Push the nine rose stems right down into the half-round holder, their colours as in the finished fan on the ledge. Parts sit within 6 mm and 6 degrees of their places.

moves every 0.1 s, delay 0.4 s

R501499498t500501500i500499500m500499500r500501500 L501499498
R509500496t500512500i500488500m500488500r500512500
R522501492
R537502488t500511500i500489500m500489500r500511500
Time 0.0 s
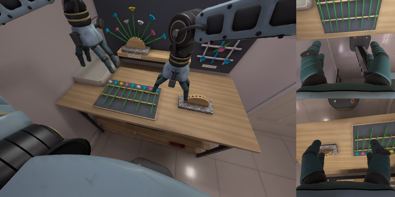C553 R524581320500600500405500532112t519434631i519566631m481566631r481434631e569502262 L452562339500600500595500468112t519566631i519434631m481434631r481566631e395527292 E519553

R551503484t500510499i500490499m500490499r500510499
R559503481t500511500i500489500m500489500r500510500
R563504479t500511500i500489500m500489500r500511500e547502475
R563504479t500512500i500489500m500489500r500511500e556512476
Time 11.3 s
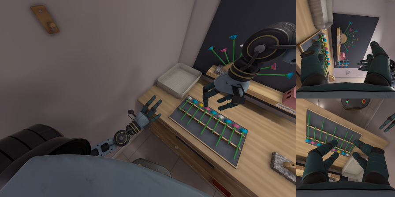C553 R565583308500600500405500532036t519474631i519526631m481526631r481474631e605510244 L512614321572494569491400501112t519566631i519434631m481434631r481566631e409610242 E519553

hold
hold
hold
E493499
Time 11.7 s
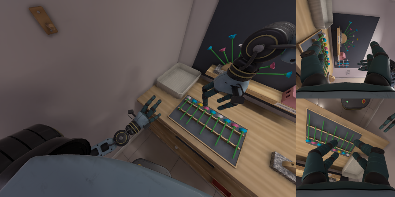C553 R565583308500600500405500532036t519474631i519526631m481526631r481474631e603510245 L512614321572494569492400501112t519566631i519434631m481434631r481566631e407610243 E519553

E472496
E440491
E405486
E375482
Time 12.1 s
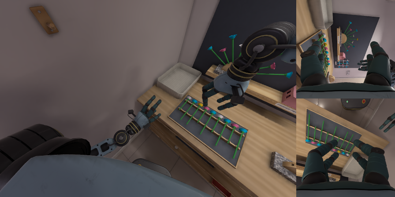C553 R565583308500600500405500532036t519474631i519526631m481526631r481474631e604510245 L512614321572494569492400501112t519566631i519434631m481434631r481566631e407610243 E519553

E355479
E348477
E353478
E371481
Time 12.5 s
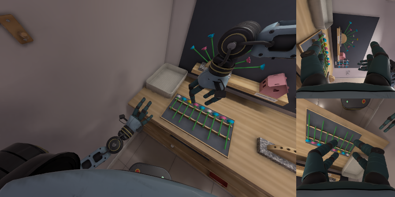C551 R550584319500600500401500514036t519474631i519526631m481526631r481474631e600510264 L495615321558494581492400499112t519566631i519434631m481434631r481566631e407610225 E508551

E400485
E437491
hold
hold
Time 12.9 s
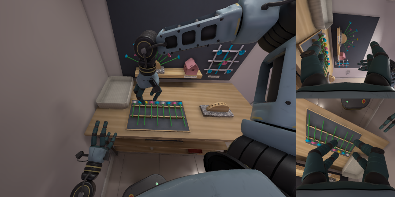C546 R493585330500600500411500455036t519474631i519526631m481526631r481474631e565512313 L447616302501494600494400494112t519566631i519434631m481434631r481566631e428612173 E473546

hold
hold
hold
hold
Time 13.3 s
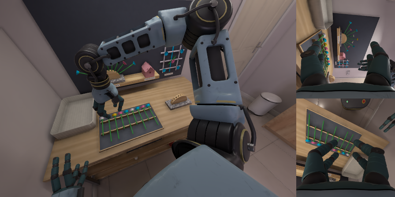C543 R460586321500600500431500428036t519474631i519526631m481526631r481474631e534513330 L426617279468494594496400493112t519566631i519434631m481434631r481566631e453612151 E454543

hold
R500500498
R497503494498498501500
R493507489495496503500
R488511482491494506500
R484515474488491508500e494519514
R479517466484490511500e493526518
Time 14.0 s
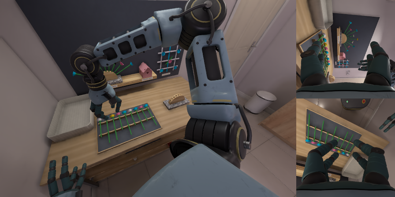C543 R459586321500600500432500427036t519474631i519526631m481526631r481474631e533513330 L426617278466494594496400493112t519566631i519434631m481434631r481566631e454612151 E453543

R475519459480488514500e492532521
R472518453476488518500e493538523
R469515448473488521500e494544524
R467509446471490525500e498550524
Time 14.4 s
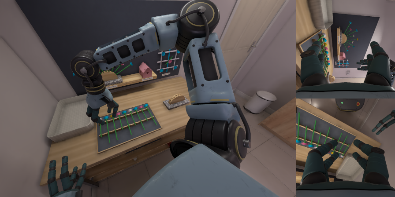C543 R455590315495599491437490423036t519474631i519526631m481526631r481474631e531515332 L426617278466494594496400493112t519566631i519434631m481434631r481566631e454612151 E453543

R465502447469493528500e500557523
R464495452468497531500e504562521
R464487461467502534500e510565518
R464482474468508535500e514569514
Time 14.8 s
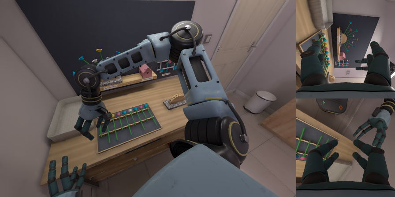C543 R446595301481592466452462421036t519474631i519526631m481526631r481474631e529525339 L426617278466494594496400493112t519566631i519434631m481434631r481566631e454612151 E453543

R465478491469515536500e521570509
R467477510472521536500e526571504
R470479531475529535500e533568499
R474479550477536533500e536567493
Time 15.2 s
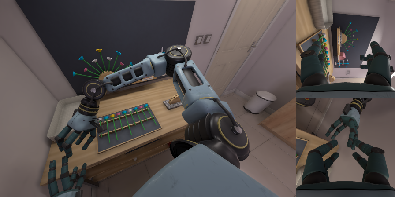C543 R435594286458567439472427438036t519474631i519526631m481526631r481474631e528542345 L426617278466494594496400493112t519566631i519434631m481434631r481566631e454612151 E453543

R479476569476546531500
R484468588473556528500e534558484
R493463605467564523500e527552482
R506467621459569515500e519547480
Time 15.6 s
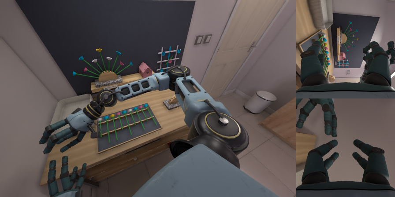C543 R424586288428528437493406467036t519474631i519526631m481526631r481474631e534562347 L426617278466494594496400493112t519566631i519434631m481434631r481566631e454612151 E453543

R524482634450571508500e514545479
R546505643440570502500e512542477
R568529641432567499500e512539477
R586549628428563500500e513534477
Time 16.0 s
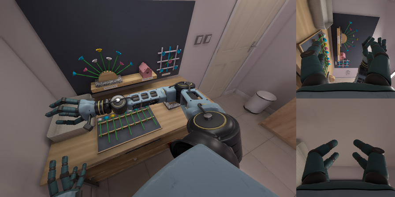C543 R417575314402491483510401494036t519474631i519526631m481526631r481474631e544579344 L426617278466494594496400493112t519566631i519434631m481434631r481566631e454612150 E453543

R598561607429559501500e513530477
R604568581432555502500e513526478
R605569556436551502500e513522479
R603566533441546502500e514519480
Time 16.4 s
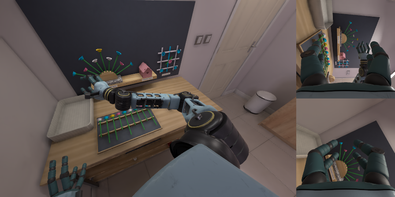C543 R430575358416501554526413541036t519474631i519526631m481526631r481474631e549591338 L426617278466494594496400493112t519566631i519434631m481434631r481566631e454612151 E453543

R597560515446542501500e514516481
R589552501451537500500
R579543491457532500500
R568534485463527500500
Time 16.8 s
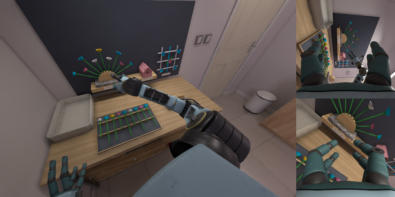C543 R460595384453548574558454567036t519474631i519526631m481526631r481474631e554599331 L426617278466494594496400493112t519566631i519434631m481434631r481566631e454612150 E453543

R557526483469522499500
R545518483475517499500
R534512485481512499500e507502494
R523507489487508499500
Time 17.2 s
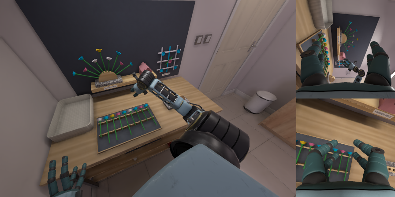C543 R487612385477581554582486555036t519474631i519526631m481526631r481474631e559603325 L426617278466494594496400493112t519566631i519434631m481434631r481566631e454612150 E453543

R513504493
hold
hold
R501499498500501500500
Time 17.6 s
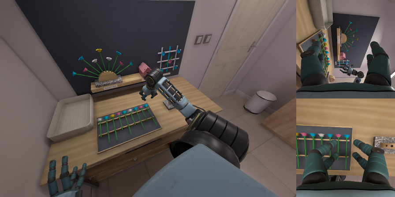C543 R501618380485592535591499542036t519474631i519526631m481526631r481474631e562606321 L426617278466494594496400493112t519566631i519434631m481434631r481566631e454612151 E453543

hold
hold
R500514499495500498500i500499500m500499500r500501500e505493505
R499530500490500496500t500504499i500493498m500493498r500507498e504491507
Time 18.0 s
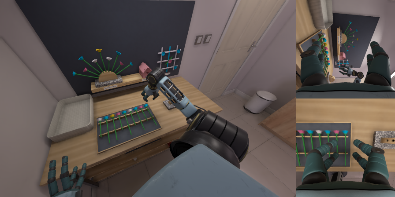C543 R503619379486594531592500540036t519474631i519526631m481526631r481474631e563605321 L426617278466494594496400493112t519566631i519434631m481434631r481566631e454612151 E453543

R500545501485500494500t500501500i500499500m500499500r500501500
R500552501483500493500t500506499i500491498m500491498r500509498
R500554501483500492500t500500501i500501501m500501501r500499501
R500554500483500492500
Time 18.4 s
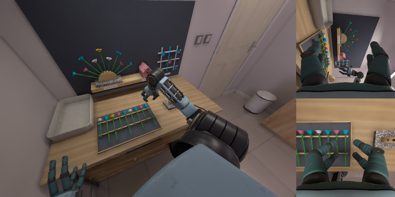C543 R503621379487595530592500540035t519474631i519526631m481526631r481474631e563605321 L426617278466494594496400493112t519566631i519434631m481434631r481566631e454613151 E453543

R500545499485500493500r500497501
R500535499489500495500i500502500m500502500
R500521499
R500510498497500499500
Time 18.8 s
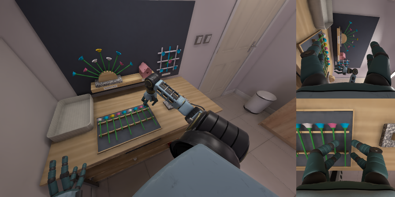C543 R503637379495599513592500539027t519478631i519521631m481521631r481479631e561604323 L426617278466494594496400493112t519566631i519434631m481434631r481566631e454613151 E453543

hold
hold
hold
hold
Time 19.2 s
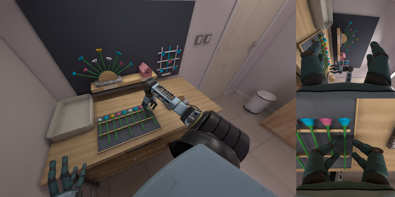C543 R503647379500600501592500539031t519476632i519523631m481523631r481477631e556605325 L426617278466494594496400493112t519566631i519434631m481434631r481566631e454612150 E453543

hold
hold
hold
R499499498
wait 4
R502508493t500506500i500495500m500495500r500505500
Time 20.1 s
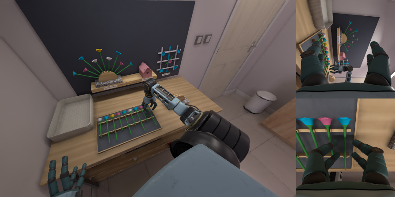C543 R503648379500600500592500539031t519476632i519524631m481524631r481477631e556605325 L426617278466494594496400493112t519566631i519434631m481434631r481566631e454612151 E453543

R504518488
R504524487t500507499i500495500m500495500r500506500
R503523490t500507499i500495500m500495500r500506500
R502517494t500506500i500495500m500495500r500505500
R501511496t500505500i500495500m500495500r500505500
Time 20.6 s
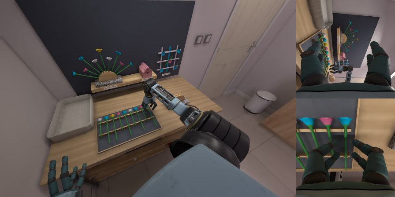C543 R503648379500600500592500539029t519477632i519523631m481523631r481478631e556605325 L426617278466494594496400493112t519566631i519434631m481434631r481566631e454612150 E453543

Rt500505500i500495500m500495500r500506500
Rt500505500i500495500m500495500r500505500
Rt500505500i500495500m500495500r500506500
R500498499t500505500i500495500m500495500r500506500
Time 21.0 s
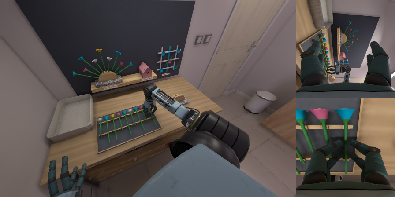C543 R504655376500600500592500539014t519486631i519517631m481517631r481485631e557607322 L426617278466494594496400493112t519566631i519434631m481434631r481566631e454612151 E453543

R500492499t500500499i500500499m500500499r500503500
R502484500t500503498i500496498m500496498r500504498
R507474506501502502500
R515467513502505505500t500503499r500502498
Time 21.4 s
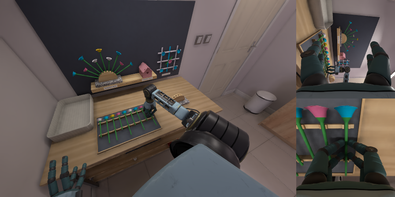C543 R504657375500600500592500539004t519491631i519512631m481512631r481490631e557608321 L426617278466494594496400493112t519566631i519434631m481434631r481566631e454612151 E453543

R526463522504509509500
R535461530506512512500e524489499
R542462535507514514500r500503499
R547464538508516515500
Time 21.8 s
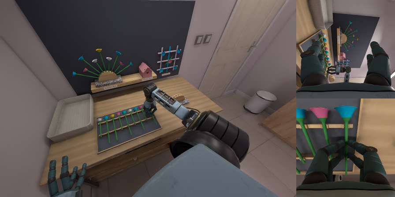C543 R504653376500600500592500539003t519492631i519512631m481511631r481492631e558607322 L426617278466494594496400493112t519566631i519434631m481434631r481566631e454612150 E453543

R551466539509518516500
R555467539510519516500
R559469539510520516500
R561471539511520515500
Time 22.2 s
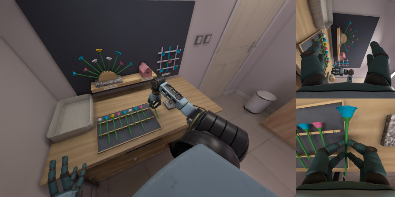C543 R513642384489599505595509529003t519492631i519512631m481511631r481491631e564604321 L426617278466494594496400493112t519566631i519434631m481434631r481566631e454612151 E453543

R563474537512520515500
R564476536512521514500
R565479533513521514500
R566482531513521514500e506499495
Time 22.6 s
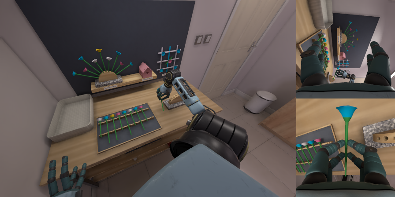C543 R528632396474595518596524513003t519492631i519512631m481511631r481491631e569603319 L426617278466494594496400493112t519566631i519434631m481434631r481566631e454612151 E453543

R568486528514521513500
R569489525514521513500
R570493522515521512500
R569497519515521512500
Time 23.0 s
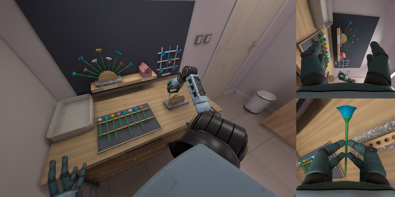C543 R547624408465587535592539496003t519492631i519511631m481511631r481491631e571603318 L426617278466494594496400493112t519566631i519434631m481434631r481566631e454612151 E453543

R569502515515521512500
R569507511516521512500
R568513506516521512500
R566520502517521512500
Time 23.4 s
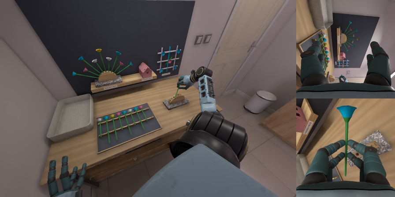C543 R567620417462575554583553484003t519492631i519511631m481511631r481491631e573603317 L425617278466494594496400493112t519566631i519434631m481434631r481566631e453612150 E453543

R562527498517520511500
R555533497516519510500
R543536500514516509500
R530535504511513507500
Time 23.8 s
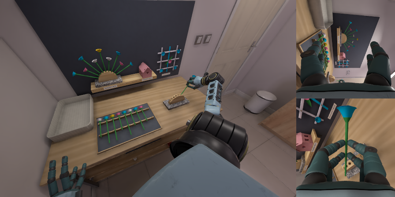C543 R588621422466560572571567478003t519492631i519511631m481510631r481491631e572603316 L425617278466494594496400493112t519566631i519434631m481434631r481566631e453612150 E453543

R516528507
R506519507
hold
R499504502
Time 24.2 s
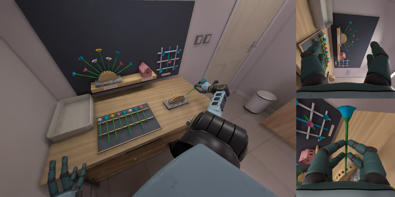C543 R606629423475543587558579478003t519492631i519511631m481510631r481491631e571605315 L425617278466494594496400493112t519566631i519434631m481434631r481566631e453612151 E453543

R499501500500501500500
hold
hold
hold
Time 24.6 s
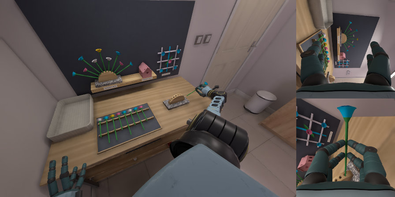C543 R610636425480537591553582479003t519493631i519511631m481510631r481491631e571602318 L425617278466494594496400493112t519566631i519434631m481434631r481566631e453612150 E453543

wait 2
R496498503501500498500
R494498507501500497500
R492499508
R492501506
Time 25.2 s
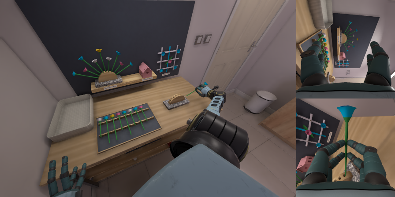C543 R610636425480537591553582478002t519493631i519511631m481510631r481491631e571602318 L425617278466494594496400493112t519566631i519434631m481434631r481566631e453612150 E453543

R491502502
R490503498
R488505495
R485507493
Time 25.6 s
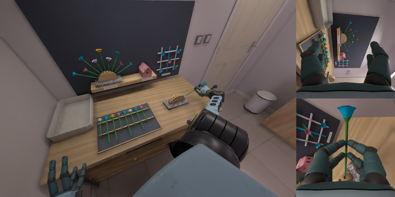C543 R609636427481537591555581479002t519493631i519511631m481510631r481491631e571602319 L425617278466494594496400493112t519566631i519434631m481434631r481566631e453612150 E453543

R482509492
R479511491500499502500
R479512490499499503500
R482512491499499504500
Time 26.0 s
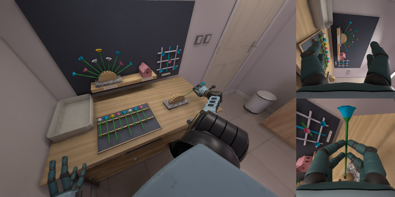C543 R606638427482537591555581479002t519493631i519511631m481510631r481491631e569604319 L425617278466494594496400493112t519566631i519434631m481434631r481566631e453612150 E453543

R487508493
hold
hold
hold
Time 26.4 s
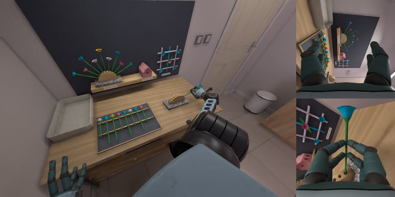C543 R600641425480537591554582478002t519493631i519511631m481510631r481491631e565609315 L425617278466494594496400493112t519566631i519434631m481434631r481566631e453612150 E453543

hold
hold
R500499499t500501500i500498499m500499500r500502499
R501499500t499500500i500501500m500499500r500499500
Rt500498500i500502500m500502500r500498500
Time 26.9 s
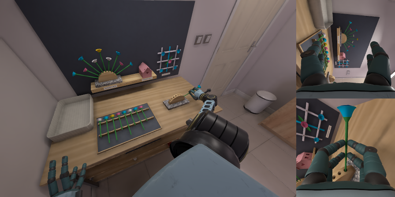C543 R598643423479537591552583478002t519493631i519511631m481510631r481491631e562611314 L425617278466494594496400493112t519566631i519434631m481434631r481566631e453612151 E453543

Rt500496500i500504500m500504500r500496500
Rt500488500i500510500m500511500r500489500
R500498498t500486500i500511500m500512500r500487500
R500497496i500508500m500509500
R500495492
R497489486498497498500
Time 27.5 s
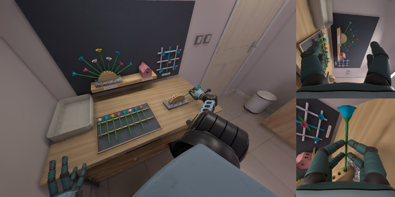C543 R598643424479537591552583478006t518491631i519513631m481512631r481490631e563611314 L425617278466494594496400493112t519566631i519434631m481434631r481566631e453612151 E453543

R491481481496494496500
R479473481493489493500
R467468484490485491500e508505484
R455468488488482490500
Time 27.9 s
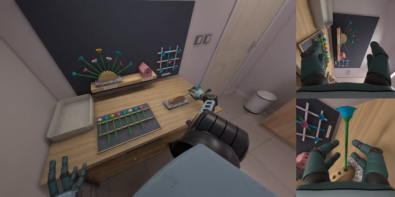C543 R598642423479537591552583478030t518477631i519523631m481523631r481478631e563611313 L425617278466494594496400493112t519566631i519434631m481434631r481566631e453612150 E453543

R447471492487480489500
R441475493487479489500
R438478493487479488500
R436482491487479488500
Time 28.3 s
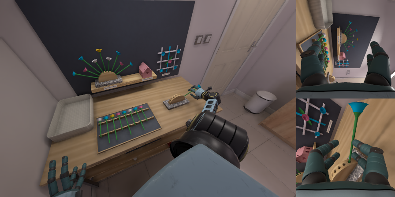C543 R594636418474543586558578478031t518477631i519523631m481524631r481477631e563614308 L425617278466494594496400493112t519566631i519434631m481434631r481566631e453612151 E453543

R434485489487479488500
R433489487487479488500
R432493484487479488500
R432497481487479488500
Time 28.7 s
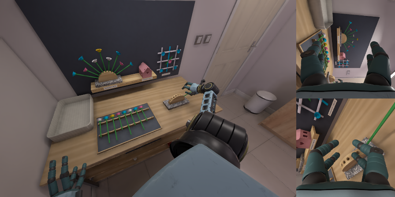C543 R577628416464558573571568481031t518477631i519523631m481524631r481477631e566613307 L426617278466494594496400493112t519566631i519434631m481434631r481566631e454612151 E453543

R432500478487479488500e501491514
R432503475487479487500
R432506471487478487500
R432510468487479487500
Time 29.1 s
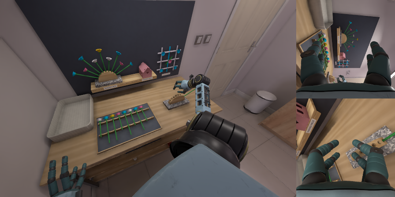C543 R557625412459572557582556489031t518477631i519523631m481524631r481477631e566611310 L426617278466494594496400493112t519566631i519434631m481434631r481566631e454612151 E453543

R433513465487479487500
R434517463488479487500
R436520461488480487500
R439524459488480487500
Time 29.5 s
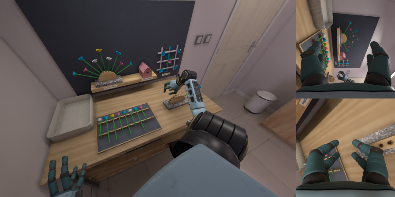C543 R537626405460583538590543501031t518477631i519523631m481524631r481477631e566609314 L426617278466494594496400493112t519566631i519434631m481434631r481566631e454613151 E453543

R441527457488481487500
R444532456488481487500
R449535458489482488500
R460533466491485490500
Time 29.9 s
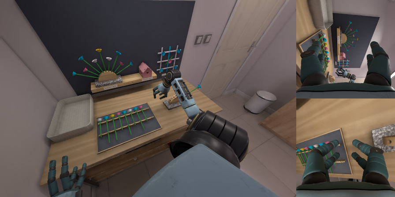C543 R517631394466592518594531516031t518477631i519523631m481524631r481477631e562608318 L426617278466494594496400493112t519566631i519434631m481434631r481566631e454613151 E453543

R473528476493489493500
R485518486
hold
hold
